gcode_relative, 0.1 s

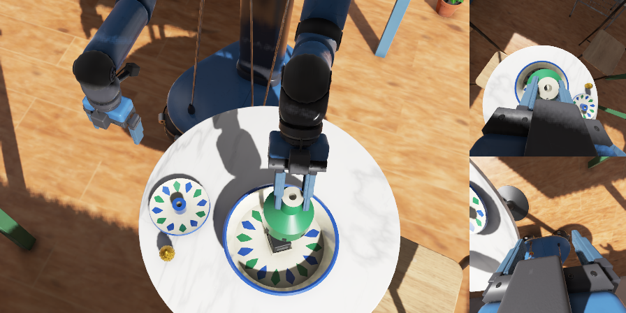R 551 -118 84, 0 0 -100, 0 -100 0, 94. L 635 317 269, 54 19 -82, 34 -94 0, 37. Camera 971 343 1067, -42 -17 -89, -39 92 1

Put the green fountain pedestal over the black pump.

T2 G91 G1 X-0.3 Y-0.1 Z-10.9 A0.0 B0.0 C0.0 S27.6
